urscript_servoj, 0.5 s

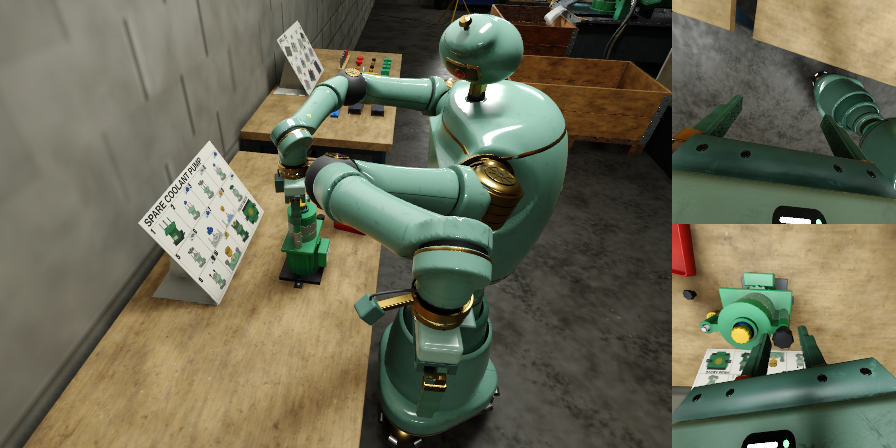R joints 109 -10 -99 66 -108 102 31, 470 111 241, 0 0 -100, -21 98 0, 38. L joints 111 14 68 109 25 129 5, 205 580 360, 0 0 -100, 0 -100 0, 110. Torso joints 318. Base. Camera 299 899 853, 7 -78 -63, -99 -10 2
servoj([1.8957, -0.1751, -1.7264, 1.1575, -1.8823, 1.7802, 0.5410]) # right
rq_move(166) # right
servoj([1.9345, 0.2460, 1.1861, 1.9096, 0.4306, 2.2585, 0.0922]) # left
rq_move(0) # left
set_torso([0.318])
set_base([0.000, 0.000, 0.0000])

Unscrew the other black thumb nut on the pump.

servoj([1.8506, -0.1645, -1.6615, 1.1625, -1.9774, 1.8417, 1.7096]) # right
set_base([0.000, 0.000, 0.0001])
